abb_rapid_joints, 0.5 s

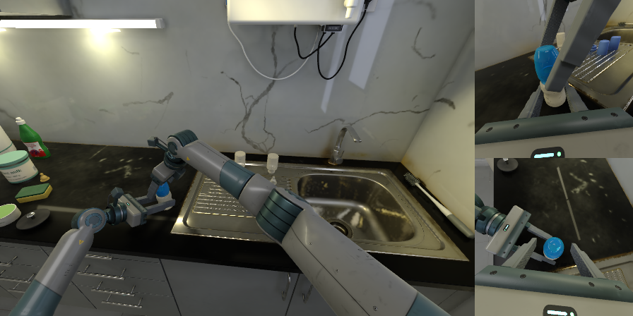R joints 71 -21 -61 50 -122 71 -10, 676 353 96, 17 52 -84, 95 -32 0, 90. L joints 9 35 3 104 -109 51 -34, 682 344 28, 77 -51 -38, -55 -83 0, 50. Torso joints 704. Camera 144 13 599, 83 9 -55, 10 -99 0
T_ROB_R: MoveAbsJ [70.9,-20.7,-60.7,50.1,-122.3,70.9,-10.3], vmax, fine, tool0;
T_ROB_R: g_MoveTo 89.8;
T_ROB_L: MoveAbsJ [8.9,35.1,3.0,103.5,-109.3,51.4,-34.1], vmax, fine, tool0;
T_ROB_L: g_MoveTo 49.9;
Set_torso [704.1];

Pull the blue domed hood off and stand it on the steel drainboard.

T_ROB_R: MoveAbsJ [71.3,-21.0,-60.5,49.6,-122.0,71.2,-10.5], vmax, fine, tool0;
T_ROB_R: g_MoveTo 39.1;
T_ROB_L: MoveAbsJ [8.8,34.9,3.0,103.2,-109.3,51.2,-34.5], vmax, fine, tool0;
T_ROB_L: g_MoveTo 40.1;
